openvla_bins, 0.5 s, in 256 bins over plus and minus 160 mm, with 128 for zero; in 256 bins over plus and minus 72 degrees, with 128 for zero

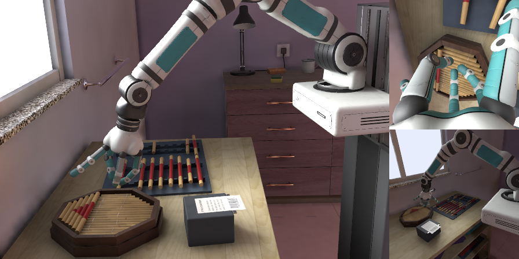R -213 133 1219, -25 92 29, 69 38 -62, 15, tips 0 -15 146, 110 -36 132, 9 13 146, -9 13 146, -111 -36 131. Base. Camera 588, -4 -95 -31

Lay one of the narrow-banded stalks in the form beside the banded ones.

169 111 172 116 187 139 29 128 125 129 131 127 125 131 131 129 126 130 130 125 127 125 128 128 128
